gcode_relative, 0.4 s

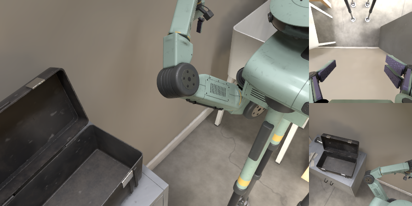R 513 5 203, 0 0 -100, 0 100 0, 120. Camera -8 764 813, 47 -51 -72, -74 -67 -1

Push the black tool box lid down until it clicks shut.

G91 G1 X0.0 Y0.1 Z33.2 A0.0 B0.0 C0.0 S120.0
